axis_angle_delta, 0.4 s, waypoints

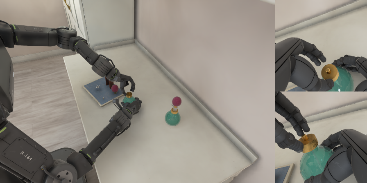R 565 -52 803, 9 88 -47, 100 -9 2, 65, tips 13 2 105, 18 77 106, 3 81 106, -10 77 103, -23 77 91. L 566 -42 863, 9 -26 -96, -94 -34 1, 35, tips 13 -16 104, 20 -63 105, 5 -64 105, -8 -34 55, -18 -33 50. Base. Camera 302 -633 1446, 35 66 -67, 89 -45 2

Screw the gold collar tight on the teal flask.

right position: 0.0 0.1 -0.2; rotation: -0.12 0.99 -0.11 0.8; gripper: 4.9; thumb: 0.0 4.4 -1.0; index: -0.2 -2.6 -0.2; middle: 0.0 -1.4 0.0; ring: 0.3 -0.9 -0.1; little: 0.0 0.0 0.0
left position: 0.2 -0.5 -0.4; rotation: 0.67 0.31 0.67 18.4; gripper: 3.4; thumb: 0.0 0.0 0.1; index: 0.0 0.0 0.1; middle: 0.0 0.1 0.1; ring: 0.0 0.0 0.0; little: 0.0 0.0 0.1
base: 0.0 0.0 0.0
